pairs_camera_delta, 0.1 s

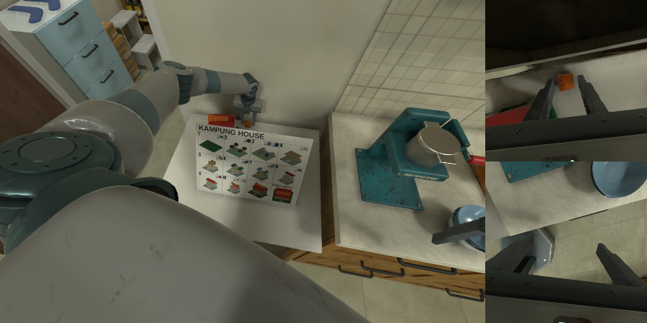R 516 213 442, 0 52 85, 83 48 -30, 128. L 29 -206 1035, 3 41 91, 97 19 -12, 48. Base. Head 34 58. Camera 800, 0 -52 -85

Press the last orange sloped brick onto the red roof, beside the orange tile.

L: position x=+0 y=+6 z=+10 rotation rx=+0.1 ry=+0.0 rz=+0.0 | base forward=+0 left=+0 turn_left=+0.0
